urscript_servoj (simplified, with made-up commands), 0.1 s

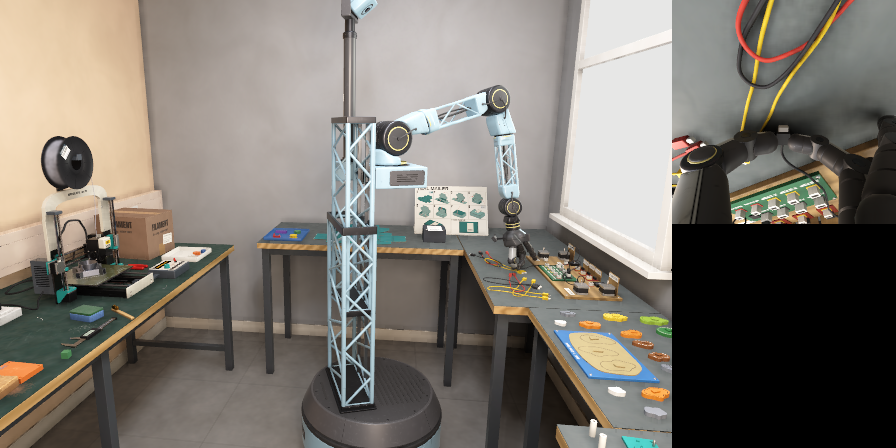R joints -10 68 -8 107 19 -3 -49, 675 -2 6, 17 -13 -98, 78 62 6, 11, tips 0 -20 157, 30 120 161, 0 15 160, -30 120 161. Torso joints 738. Base. Camera -506 -1774 635, 19 96 -21, 98 -19 0
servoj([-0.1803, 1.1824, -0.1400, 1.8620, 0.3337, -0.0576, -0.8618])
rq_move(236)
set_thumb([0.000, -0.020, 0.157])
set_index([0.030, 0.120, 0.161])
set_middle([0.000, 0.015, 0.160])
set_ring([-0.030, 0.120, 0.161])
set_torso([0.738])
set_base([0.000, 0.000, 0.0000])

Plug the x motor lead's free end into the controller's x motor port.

rq_move(255)
set_thumb([0.000, -0.017, 0.156])
set_index([0.030, 0.114, 0.165])
set_middle([0.000, 0.011, 0.157])
set_ring([-0.030, 0.116, 0.164])
set_base([0.000, 0.000, 0.0002])
